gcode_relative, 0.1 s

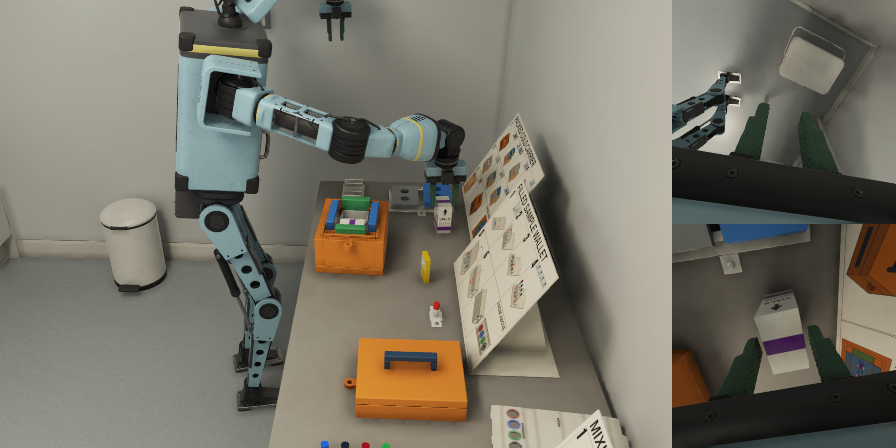R 567 -363 89, 1 0 -100, 99 -17 1, 49. L 413 443 356, 1 0 -100, 100 -6 1, 32. Base. Camera -41 -1970 1036, 15 84 -51, 98 -19 -2

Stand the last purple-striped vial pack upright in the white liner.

T1 G91 G1 X0.0 Y0.0 Z0.0 A0.0 B0.0 C0.0 S47.8
